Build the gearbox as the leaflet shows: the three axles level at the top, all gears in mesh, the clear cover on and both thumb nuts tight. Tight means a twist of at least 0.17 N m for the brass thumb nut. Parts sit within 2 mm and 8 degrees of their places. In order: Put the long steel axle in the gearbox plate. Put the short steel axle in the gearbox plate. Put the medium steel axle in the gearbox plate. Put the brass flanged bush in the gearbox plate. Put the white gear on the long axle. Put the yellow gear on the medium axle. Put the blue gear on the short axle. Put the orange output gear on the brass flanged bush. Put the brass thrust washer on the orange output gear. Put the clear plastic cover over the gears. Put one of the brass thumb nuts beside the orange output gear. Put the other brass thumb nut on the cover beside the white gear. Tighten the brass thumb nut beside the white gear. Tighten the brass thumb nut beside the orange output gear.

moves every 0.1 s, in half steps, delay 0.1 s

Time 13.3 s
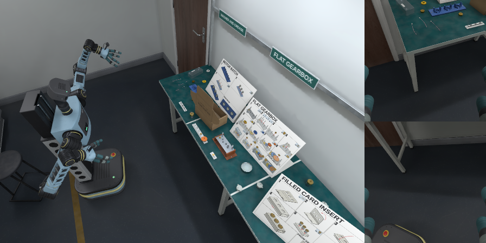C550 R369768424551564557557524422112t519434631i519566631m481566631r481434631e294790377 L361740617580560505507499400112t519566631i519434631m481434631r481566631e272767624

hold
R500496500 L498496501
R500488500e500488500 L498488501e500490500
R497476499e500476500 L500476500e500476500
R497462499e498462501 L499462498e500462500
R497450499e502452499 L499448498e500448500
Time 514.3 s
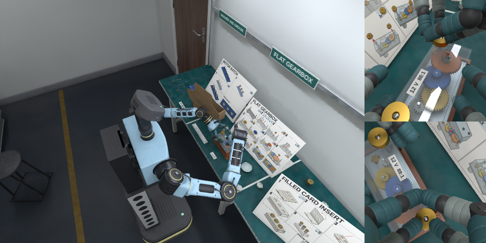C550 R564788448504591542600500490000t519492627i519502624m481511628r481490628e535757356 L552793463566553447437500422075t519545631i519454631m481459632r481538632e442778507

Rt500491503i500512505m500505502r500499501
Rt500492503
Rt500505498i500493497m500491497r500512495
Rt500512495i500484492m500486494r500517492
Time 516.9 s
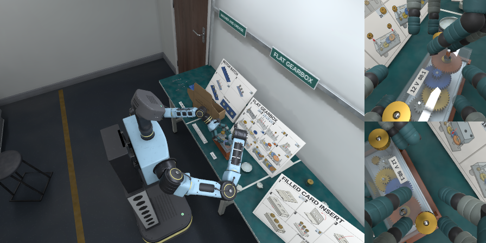C550 R564789449502591542600500496026t519479632i519521631m481521631r481478631e535757356 L552793463566553447437500422075t519545631i519454631m481459632r481539632e442778507

R489496497500396500500
R488498495500384500500
R487498493500380500500
R489500493500384500500
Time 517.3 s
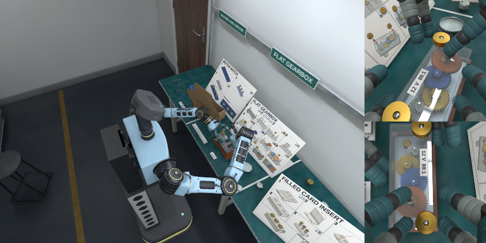C550 R562789448480591537588500547026t519479632i519521631m481521631r481479631e536754361 L552793463566553447437500422075t519545631i519454631m481459632r481539632e442778507

R490498495503414501500
R492498496502448499500
hold
hold
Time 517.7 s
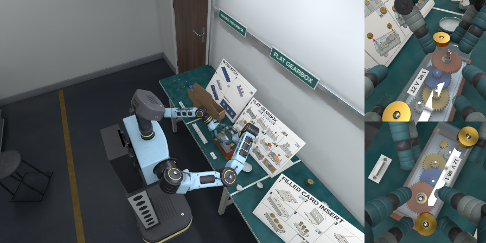C550 R561789448466591525559500581026t519479632i519521631m481521631r481479631e537750370 L552793463566553447437500422075t519545631i519454631m481459632r481539632e442778507

R497498497500498500500
hold
Rt500506500i500495500m500495500r500505500
R497500499
R497502499500502500500t500506500i500495500m500499500r500505500
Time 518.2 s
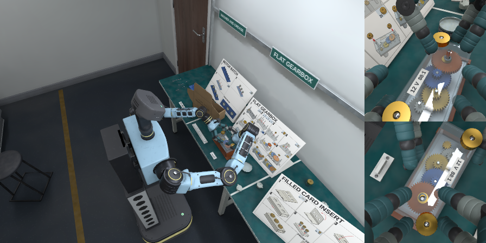C550 R561789447465591525557500582025t519480632i519520631m481521631r481480631e537750371 L552793463566553447437500422075t519545631i519454631m481459632r481539632e442778507

Rt500505500i500495500
Rt500502499i500497500m500498499r500502499
Rt500507497i500490496m500487496r500511496
Rt500514493i500480490m500474489r500523489
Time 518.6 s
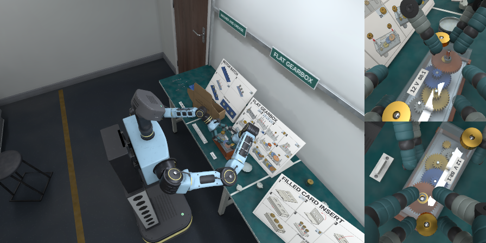C550 R561789447466591525558500581012t519487631i519515631m481521632r481482631e537750371 L552793463566553447437500422075t519545631i519454631m481459632r481539632e442778507

Rt500520489i500471482m500464481r500534481
Rt500517490i500475483m500463479r500535479
Rt500510495i500484491m500470485r500528486
Rt500503499i500494497m500480492r500519492
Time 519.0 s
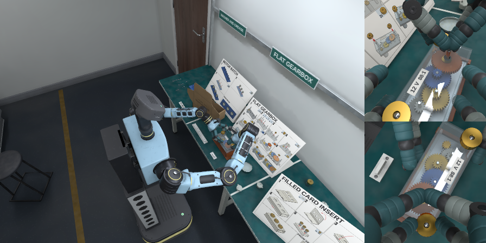C550 R561789448465591525558500582000t519495627i519505627m481518631r481484630e537750371 L552793463566553447437500422075t519545631i519454631m481459632r481539632e442778507

Rt500496501i500504501m500490496r500509497
Rt500493502i500509503m500495498r500504499
hold
R499500498499502498500t500501500i500498499m500486495r500512496
R499500498500514500500t500513494i500481490m500471487r500527487e503498491
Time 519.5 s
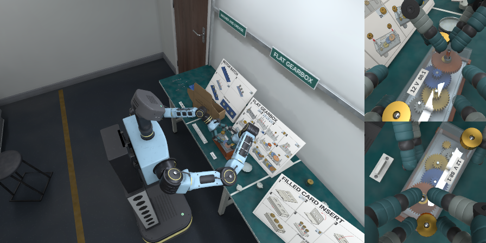C550 R561789447465591525558500581006t519489629i519511629m481520631r481483631e537750371 L552793463566553447437500422075t519545631i519454631m481459632r481539632e442778507

R500500500500534500500t500522488i500468479m500460476r500538476
R502500499500550500500t500517490i500475483
R504500499500560500500t500510495i500485491m500469484r500529484
R504498499500564500500t500503499i500494497m500478491r500520491
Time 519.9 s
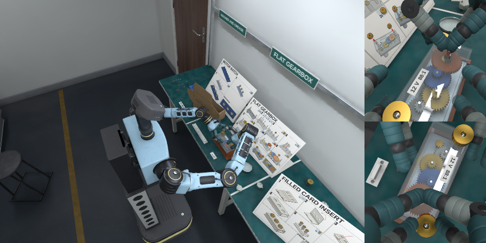C550 R561789448469591528568500573000t519494627i519504626m481518631r481485630e537750368 L552793463566553447437500422075t519545631i519454631m481459632r481539632e442779507

R504498499502564499500t500497501i500504501m500488496r500511496
R502498499502552499500t500492503i500511504m500495499r500503500
R500498500i500510503r500503499
Rt500502499i500498499m500485494r500513495
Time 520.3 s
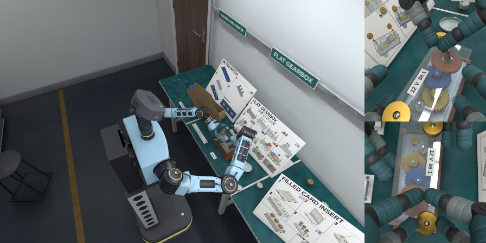C550 R562789448480591537588500547001t519491628i519508627m481519631r481484630e537754362 L552793463566553447437500422075t519545631i519454631m481459632r481539632e442779507

Rt500515493i500479489m500470485r500528486
Rt500523487i500468479m500460475r500537476
Rt500516490i500475483m500462476r500536477
Rt500509495i500486492m500469484r500528485
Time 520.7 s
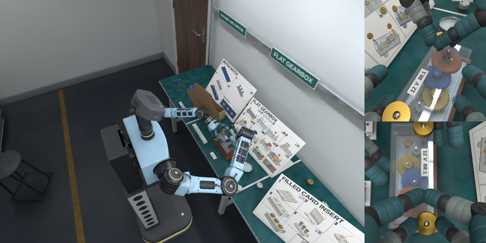C550 R563789448483591538591500542000t519494627i519504626m481518631r481485630e537754361 L552793463566553447437500422075t519545631i519454631m481459632r481539632e442778507

Rt500502499i500495497m500478490r500520491
Rt500496502i500504502m500488496r500510497
Rt500492503i500511504m500495498r500503499
R497500499500512500500
R500500500500530500500t500499500i500501500m500488496r500510496
R502500499500548500500t500513494i500482491m500473488r500525488
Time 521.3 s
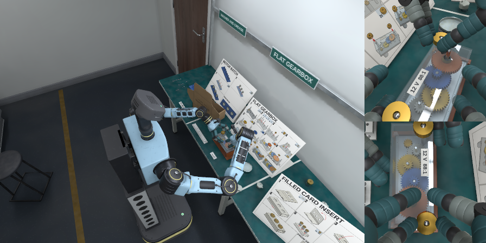C550 R563789448483591539591500541008t519487629i519512628m481519631r481484631e537754361 L552793463566553447437500422075t519545631i519454631m481459632r481539632e442778507

R503500501500558500500t500523487i500469479m500461476r500537477
R504498499500562500500t500519489i500473481m500460475r500537476
R504498499502564499500t500513493i500481488m500463479r500534480
R503498503502554499500t500507497i500490494m500472486r500526487
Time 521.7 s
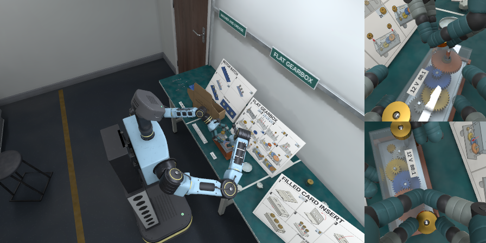C550 R564790448494591541599500515000t519494626i519504625m481517631r481485630e536756357 L552793463566553447437500422075t519545631i519454631m481459632r481539632e442778507

R500498506502536499500t500501500i500499499m500483493r500517493
Rt500494503i500508504m500493498r500507498
Rt500491503i500511504m500497499r500503499
Rt500493503
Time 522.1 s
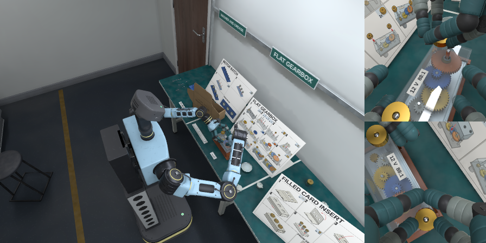C550 R564789448503591542600500491000t519492627i519506626m481517631r481485630e535757356 L552793463566553447437500422075t519545631i519454631m481459632r481539632e442778507

Rt500506497i500492496m500481492r500518493
Rt500518491i500475486m500468483r500532483
Rt500522487i500469480m500462476r500538476
Rt500515491i500478485r500538476
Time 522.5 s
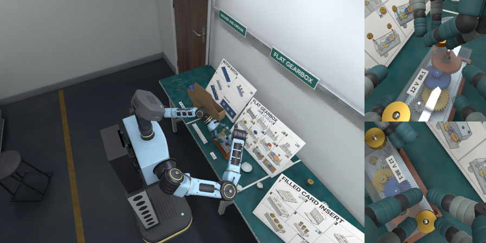C550 R564789448504591542600500490000t519494626i519504625m481517631r481484630e535757356 L552793463566553447437500422075t519545631i519454631m481459632r481539632e442778507

Rt500509496i500487492m500470484r500530484
Rt500505498i500492495m500475488r500526488
R499498503502494499500t500499500i500498499m500481492r500519492
R497496503502484499500t500489503i500511504m500494498r500506498
R494496502500452500500t500482504i500520506m500503500r500496500
R490494501499420498500t500485504m500504501r500495501
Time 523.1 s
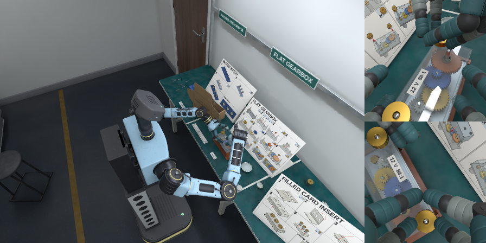C550 R564789448502591542600500494004t519488628i519508626m481518631r481483631e535757356 L552793463566553447437500422075t519545631i519454631m481459632r481539632e442778507

R487494500500394500500t500492502i500512503m500504500
R486496496500380500500r500497500
R487498493500376500500t500501500i500501501r500499500
R489500493503382501500m500499500
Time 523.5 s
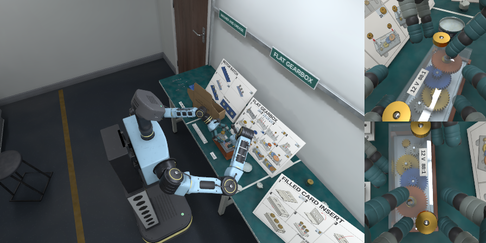C550 R562789448481591536588500547031t519476631i519523631m481522631r481479631e536754361 L552793463566553447437500422075t519545631i519454631m481459632r481539632e442778507

R490498495503412501500i500499500m500499500
R492498496t500501500
Rt500501500i500499500
Ri500499500
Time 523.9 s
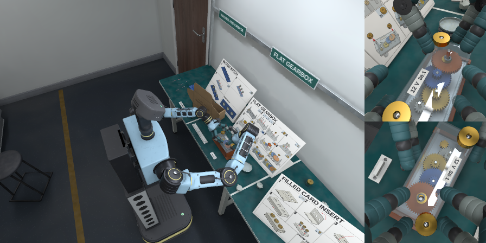C550 R561789447465590525558500581029t519478631i519523631m481521631r481478631e537750371 L552793463566553447437500422075t519545631i519454631m481459632r481539632e442779507

Rt500501500
Rt500501500i500499500
Rt500506500i500494500m500495500r500505500
R497500497t500505500i500490500
Rt500505500i500495500m500501500r500505500
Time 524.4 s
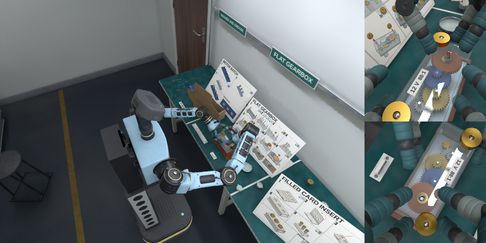C550 R561789447465591525558500582019t519482631i519518631m481520631r481481631e537750371 L552793463566553447437500422075t519545631i519454631m481459632r481539632e442779507

Rt500505500i500495500m500501500r500502500
R497500499500502500500t500503500i500499500m500498500
R497500499t500506497i500490496m500487496r500511496e503492501
Rt500513493i500478489m500473489r500524489
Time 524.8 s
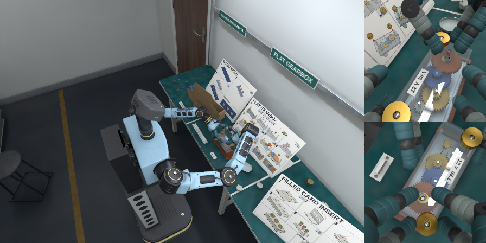C550 R561789447466591525558500581012t519486631i519514631m481521632r481482631e537750371 L552793463566553447437500422075t519545631i519454631m481459632r481539632e442779507

Rt500521488i500467479m500462479r500536479
Rt500518489i500472480m500461476r500538476
Rt500511495i500483489m500468483r500531483
Rt500504498i500491495m500476489r500522490
Rt500497501i500501500m500486495r500512495
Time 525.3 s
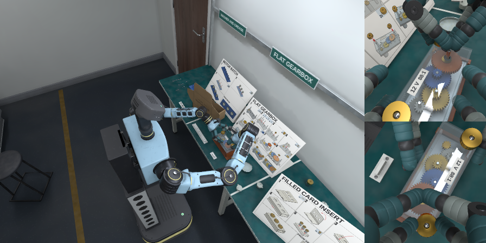C550 R561789447465591525558500581000t519492627i519503626m481518631r481484630e537749370 L552793463566553447437500422075t519545631i519454631m481459632r481539632e442778507

Rt500492503i500510503m500495498r500503499
hold
Rt500500499i500500499m500486496r500512496
R497500499499512498500t500513494i500481490m500471487r500527487
R500500500499530498500t500522488i500469479m500460476r500538476
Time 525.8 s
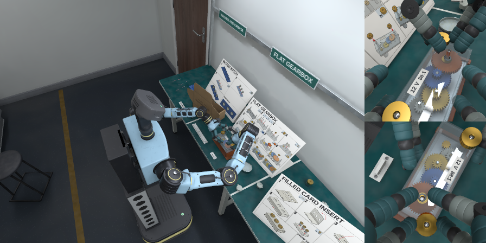C550 R561789447466591525558500581005t519487629i519509628m481519631r481483631e537749370 L552793463566553447437500422075t519545631i519454631m481459632r481539632e442778507

R500500500500548500500i500475482
R503500501500560500500t500510495i500486491m500468483r500530484
R504498499502564499500t500503499i500495497m500477490r500520491
R504498499502566499500t500497501i500504501m500487495r500511496
